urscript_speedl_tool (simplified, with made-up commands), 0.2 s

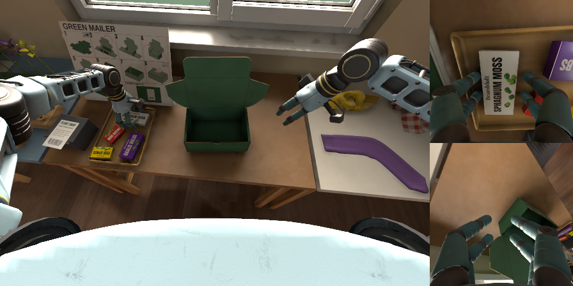R 229 442 333, -29 95 11, -80 -18 -57, 30, tips 19 -23 131, 19 23 131, -19 23 131, -19 -22 131. L -348 612 444, 0 100 0, -16 0 -99, 68, tips 19 42 131, 19 -42 131, -19 -42 131, -19 42 131. Base. Head 0 62. Camera 1412, 0 88 47, 100 0 0

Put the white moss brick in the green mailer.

right: speedl(in_tool([0.000, 0.000, 0.000, 0.00, 0.00, 0.00]), a=5)
right: rq_move(187)
right: set_thumb([0.000, 0.000, 0.000])
right: set_index([0.000, 0.000, 0.000])
right: set_middle([0.000, 0.000, 0.000])
right: set_ring([0.000, 0.000, 0.000])
left: speedl(in_tool([0.000, 0.000, 0.000, 0.00, 0.00, 0.00]), a=5)
left: rq_move(114)
left: set_thumb([-0.002, -0.026, 0.000])
left: set_index([0.000, 0.031, 0.000])
left: set_middle([0.000, 0.029, 0.000])
left: set_ring([0.000, -0.027, 0.000])
set_base([0.000, 0.000, 0.00])
set_head([0.00, 0.00])
